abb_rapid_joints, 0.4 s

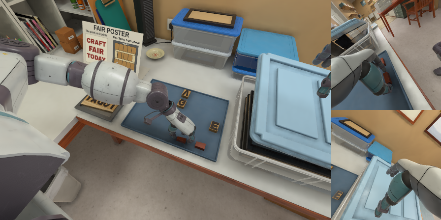R joints 92 49 -53 124 58 -100 60, 651 -168 1199, 0 0 -100, 100 0 0, 119, tips 21 -14 152, 30 130 154, 6 130 155. L joints 82 62 -95 121 82 -36 -30, 481 132 820, 0 -3 -100, -14 99 -3, 31, tips 21 -23 153, 22 -94 155, 9 -55 93. Torso joints 503. Camera 164 37 1464, 52 30 -80, 50 -87 0
T_ROB_R: MoveAbsJ [92.1,49.4,-53.5,123.7,57.8,-99.5,60.4], vmax, fine, tool0;
T_ROB_R: g_MoveTo 119.0;
T_ROB_R: Set_thumb [21.3,-13.6,151.9];
T_ROB_R: Set_index [29.9,129.6,153.6];
T_ROB_R: Set_middle [5.8,130.3,154.5];
T_ROB_L: MoveAbsJ [82.3,61.8,-95.4,121.0,81.8,-36.4,-29.6], vmax, fine, tool0;
T_ROB_L: g_MoveTo 31.3;
T_ROB_L: Set_thumb [21.4,-22.6,153.3];
T_ROB_L: Set_index [21.9,-93.7,154.8];
T_ROB_L: Set_middle [9.0,-54.8,92.7];
Set_torso [503.3];

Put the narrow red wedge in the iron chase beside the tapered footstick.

T_ROB_R: Set_thumb [21.2,-13.5,151.9];
T_ROB_R: Set_index [30.0,129.5,153.6];
T_ROB_R: Set_middle [5.7,130.2,154.5];
T_ROB_L: MoveAbsJ [82.1,61.7,-95.5,120.9,81.6,-36.2,-29.6], vmax, fine, tool0;
T_ROB_L: g_MoveTo 25.7;
T_ROB_L: Set_thumb [21.4,-27.1,153.3];
T_ROB_L: Set_index [21.9,-88.7,154.8];
T_ROB_L: Set_middle [9.0,-54.8,92.8];
